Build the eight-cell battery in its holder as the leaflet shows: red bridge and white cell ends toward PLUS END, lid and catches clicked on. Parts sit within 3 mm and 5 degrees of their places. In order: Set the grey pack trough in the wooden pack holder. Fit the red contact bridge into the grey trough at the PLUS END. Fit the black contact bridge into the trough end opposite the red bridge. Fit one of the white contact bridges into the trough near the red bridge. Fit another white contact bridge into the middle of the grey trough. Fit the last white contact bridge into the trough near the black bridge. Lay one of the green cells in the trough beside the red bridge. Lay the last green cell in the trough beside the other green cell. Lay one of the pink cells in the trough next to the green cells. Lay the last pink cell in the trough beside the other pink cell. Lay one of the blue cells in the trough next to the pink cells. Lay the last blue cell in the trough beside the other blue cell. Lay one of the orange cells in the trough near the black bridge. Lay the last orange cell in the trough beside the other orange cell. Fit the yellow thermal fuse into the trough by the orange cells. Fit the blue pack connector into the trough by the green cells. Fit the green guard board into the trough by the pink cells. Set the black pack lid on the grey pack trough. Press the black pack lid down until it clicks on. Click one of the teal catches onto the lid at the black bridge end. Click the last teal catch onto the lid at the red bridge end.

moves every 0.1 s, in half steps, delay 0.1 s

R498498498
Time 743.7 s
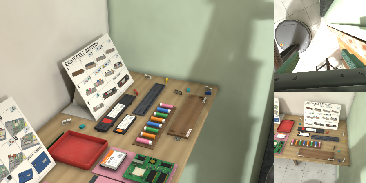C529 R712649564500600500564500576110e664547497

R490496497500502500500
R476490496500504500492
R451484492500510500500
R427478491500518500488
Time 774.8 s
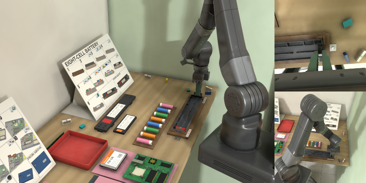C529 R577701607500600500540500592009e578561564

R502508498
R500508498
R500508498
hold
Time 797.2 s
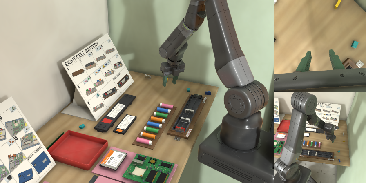C529 R541693620491597523594500535046e564561556

R462500586496554500500
R462500586494552501504
R460502586494550501500
R460506586494550503500
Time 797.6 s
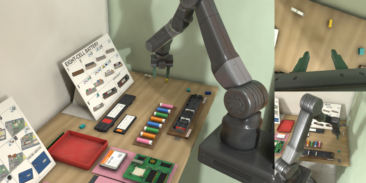C529 R532693640501598520600500494056e557571567

R460508588496550502500
R460510586496546502500
R461512578496540502500
R469514561498530502500
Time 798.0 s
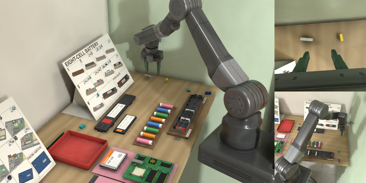C529 R523695660507599514590500457056e550587580

R479516540500516502500
R490514523
R497506508
hold
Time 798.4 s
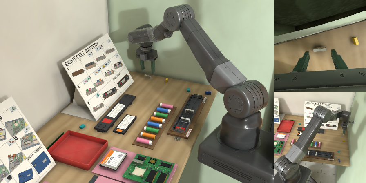C529 R518699670508599511583500444056e546599587

hold
hold
R500508496
R500518496500498500500
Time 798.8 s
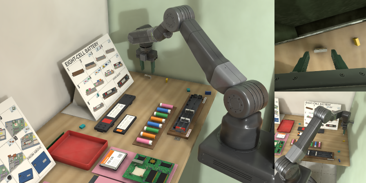C529 R518699670507599512583500445056e546599587

R500526496
R500528498
R500524498
R500516498
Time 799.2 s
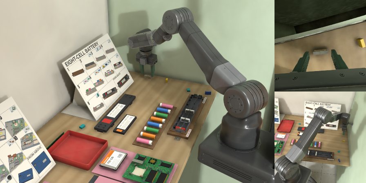C529 R518705670507599511584500445056e545602588

hold
R502500498
R502498498500500500474
hold
hold
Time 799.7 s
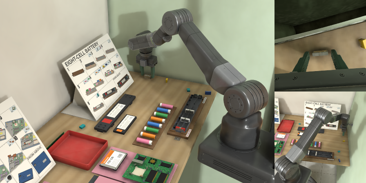C529 R518707670508599511584500445056e545603589

hold
hold
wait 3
R500484498
R500468498
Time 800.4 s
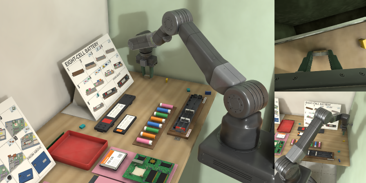C529 R518707670508599511584500445039e545604589

R503458494
R511456483
R526458457500498500500
R544466430500496500500
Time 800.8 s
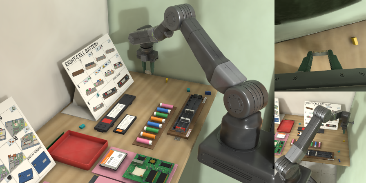C529 R519698668507599512584500446039e547598586

R558474408500496500500
R567482396500496500500
R569486391500494498500
R569490391500494498500
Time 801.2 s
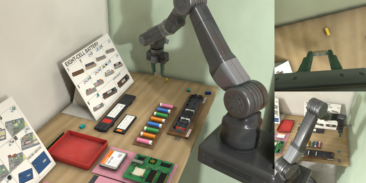C529 R533693647507599513586501449039e554579575

R569494393498494500500
R569498393498492500500
R569500393500492498500
R569502391500494498500
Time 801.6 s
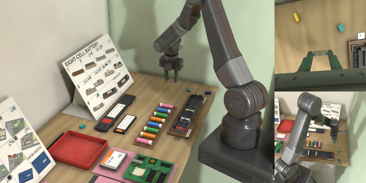C529 R548692624506599513589501454039e563565562

R569506391498494500500
R567508396498494500500
R563514402500494500500
R555518415
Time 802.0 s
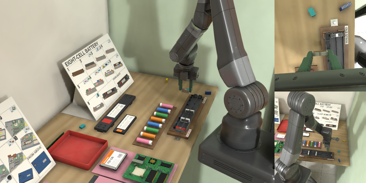C529 R563694600506599513591500458039e570556551

R537522442500498500500
R519524468
R507516487
R502506496
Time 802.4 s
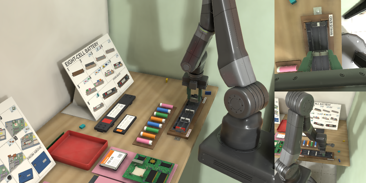C529 R570699589505599513591500460039e571555549

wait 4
R502498500
R502498502
hold
hold
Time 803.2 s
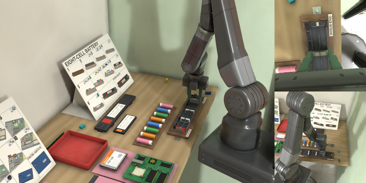C529 R570699590505599513591501460039e571555550

R500500498
hold
R500502498
R500504496
R500508496
R500508498
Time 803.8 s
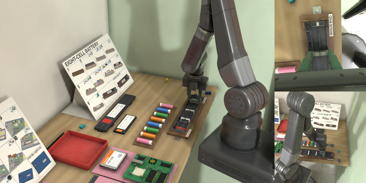C529 R570700589505599513591500460039e571556550

R500508500
R502510498
R502510498
R500508498
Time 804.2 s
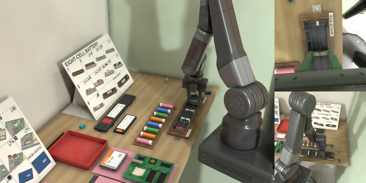C529 R570702589505599513591500459039e569557553

R500506498
hold
hold
R500500498500500500514
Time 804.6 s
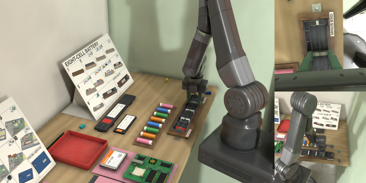C529 R570704589505599513591500460039e568558554

R500500498498500500508
hold
R502500498500500500500
hold
hold
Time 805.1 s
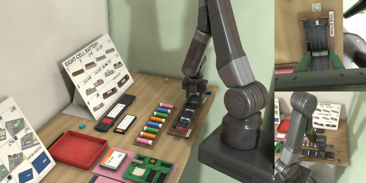C529 R570704589505599512591500460047e568558554

R500496500
R500486498
R495474494
R480464482
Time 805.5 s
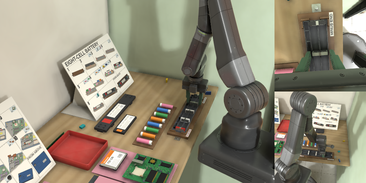C529 R570702589506599512591500460047e569557553

R463462465498500500508
R439468443496500500500
R421476429496500502517
R414484419494500503500
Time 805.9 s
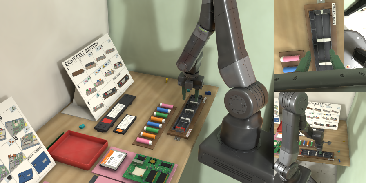C529 R561695582505599511591500459050e570552541

R412490418492500505510
R412494418492500505500
R412498418490500505506
R410502420490500505500
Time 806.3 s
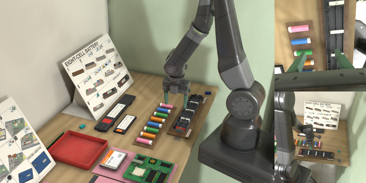C529 R542692564503600508591500459074e565551528

R412506420492500503500
R421512427492500503500
R432516438
R452518456496500504500
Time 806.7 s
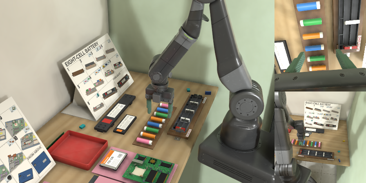C529 R523694547501600502591500460080e557553520

R474520474
R489512491
R498504498498500500500
hold
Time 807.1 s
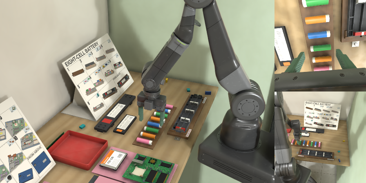C529 R516697540500600501591500459080e550556517

hold
hold
hold
R504508500500496500500
R506520501
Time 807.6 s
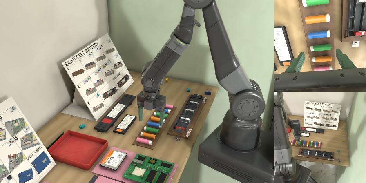C529 R516698540500600500592500460080e550556518

R504528502500498500500
R502528502
R502522500
R502516500
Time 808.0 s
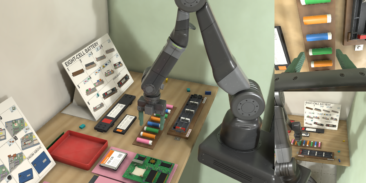C529 R517704540500600500592500461080e545559519

R502508500
R502502500
hold
R502498500500500500475
hold
R500500500
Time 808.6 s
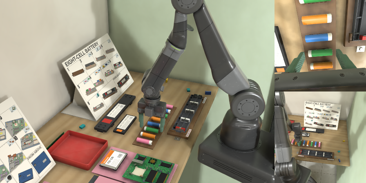C529 R517705540500600500592500461080e542560519

hold
hold
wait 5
R504498500
hold
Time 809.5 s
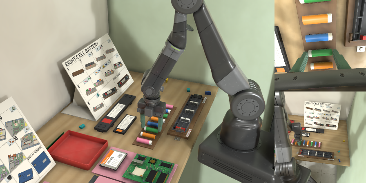C529 R516705540500600500592500461064e542560519

hold
hold
R502486500
R502472502500498502500
R510464501500494502500
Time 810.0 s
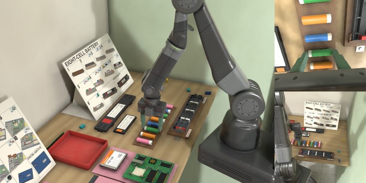C529 R517704540500600500592500461064e544560519

R520464502500486500500
R537470505500468500500
R549478506500448500500
R557484507500432498500
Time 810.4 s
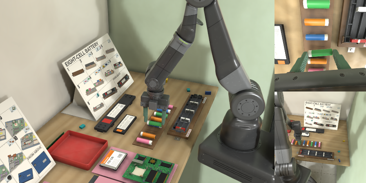C529 R521697541499600500597501474064e553554518

R563488508500422498500
R563492508500418500500
R563496506500416500500
R563500506502416500500
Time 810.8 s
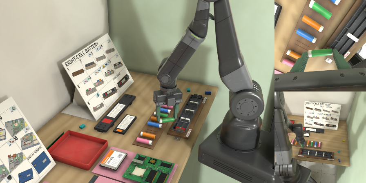C529 R534694543499600500595501531064e562551519

R561502509502418500500
R559504509500424498500
R555508505500436498500
R539512505500458500500
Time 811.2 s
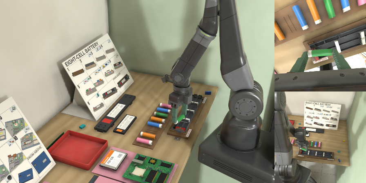C529 R547695544500600500559500581064e567549521

R522514502500478500500
R510510501502490500500
hold
R502500500500500500500
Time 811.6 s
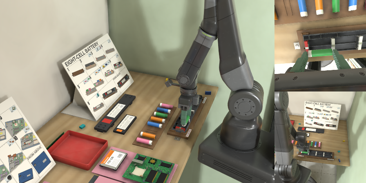C529 R553697545500600500540500592064e565550523

hold
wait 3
R500500500
R498500500
hold
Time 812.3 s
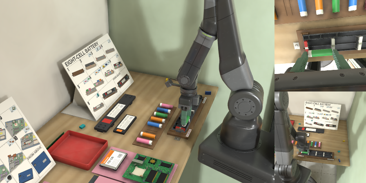C529 R553698545500600500540500592064e565550523

hold
hold
R502502500
R502506500
R502508500
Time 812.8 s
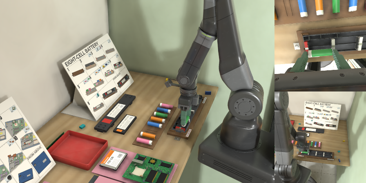C529 R553698545500600500540500592064e564550523

R500508500
R500510500
R500510498
R502508498
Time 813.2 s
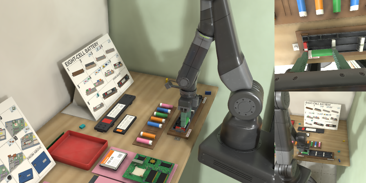C529 R553700545500600500540500592064e561552524

R502508500
R502506500
R500504500
hold
